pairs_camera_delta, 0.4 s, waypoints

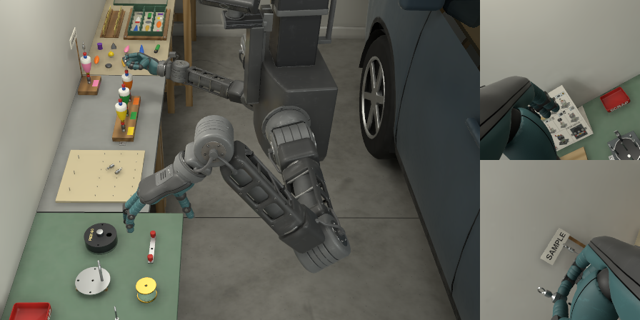R -453 -377 2237, -84 24 -48, -52 -59 62, 0, tips 17 36 106, 19 56 108, 6 45 63, -11 43 56. L -158 112 1148, -4 76 65, 99 -7 14, 96, tips 15 12 123, 21 -106 124, 4 -106 125, -13 -107 122. Base. Camera 1389, 4 -76 -65

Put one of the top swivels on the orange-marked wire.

R: position x=+2 y=+2 z=+5 thumb thumb_x=+1 thumb_y=+12 thumb_z=-6 index index_x=+3 index_y=-13 index_z=-9 middle middle_x=+0 middle_y=+0 middle_z=+0 ring ring_x=+0 ring_y=+0 ring_z=+0 | L: position x=+0 y=+0 z=+0 | base forward=+0 left=+0 turn_left=+0.0
